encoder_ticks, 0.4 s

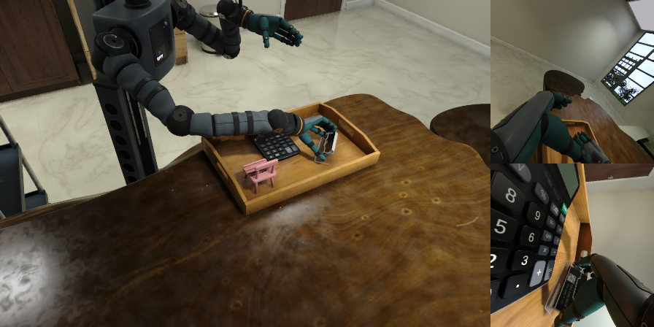R joints 63 21 -61 55 86 -34 -95, 671 -58 36, 76 0 -65, 0 100 0, 96, tips 14 -10 124, 21 106 124, 4 104 125, -13 104 122, -28 96 106. L joints 39 29 -21 142 14 -94 113, 478 103 278, 67 -67 -33, -71 -71 0, 96, tips 15 12 123, 21 -106 124, 4 -106 125, -13 -107 122, -28 -104 102. Torso joints 609. Camera 676 -915 736, -21 69 -69, 95 31 1
2760,2285,1355,2669,3023,1661,969,96,14,-10,124,21,106,124,4,104,125,-13,104,122,-28,96,106,2488,2376,1804,3660,2203,982,3328,96,15,12,123,21,-106,124,4,-106,125,-13,-107,122,-28,-104,102,609

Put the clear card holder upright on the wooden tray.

2758,2286,1354,2669,3022,1662,968,96,14,-13,123,20,109,122,4,106,125,-13,107,122,-28,98,106,2488,2376,1805,3660,2203,982,3328,96,15,12,123,21,-106,124,4,-106,125,-13,-107,122,-28,-104,102,609
